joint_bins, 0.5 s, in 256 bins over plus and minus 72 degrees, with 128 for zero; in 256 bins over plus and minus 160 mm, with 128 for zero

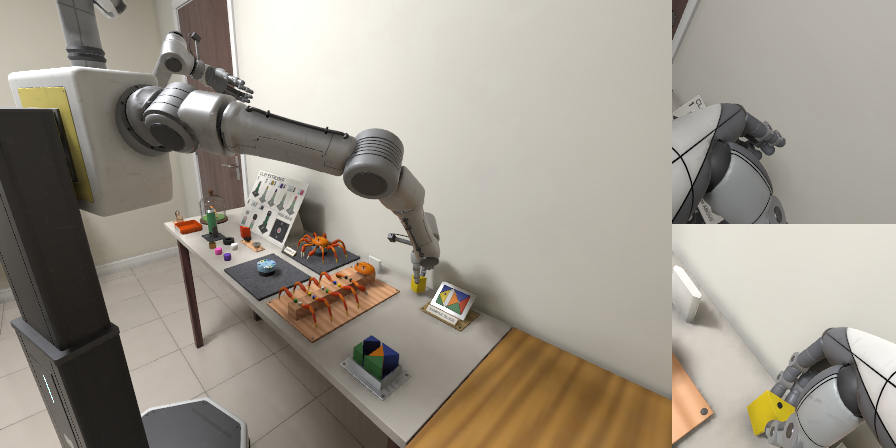R joints 39 76 -88 66 -15 10 111, 598 -608 58, -1 -1 -100, 100 7 -1, 20, tips 16 32 134, 26 68 135, 6 69 135, -11 44 67. L joints 69 53 -18 126 -123 90 -39, 574 70 633, 46 -84 -29, -79 -53 31, 104, tips 9 10 133, 25 -112 135, 6 -113 135, -11 -113 131. Torso joints 860. Base. Camera -318 -827 570, 81 47 -35, 51 -86 2

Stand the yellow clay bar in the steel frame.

121 135 145 116 119 200 61 12 128 128 128 128 127 128 128 127 128 128 129 124 128 128 128 128 128 128 128 255 128 128 128 128 128 128 128 128 128 128 128 128 128 128 128 128
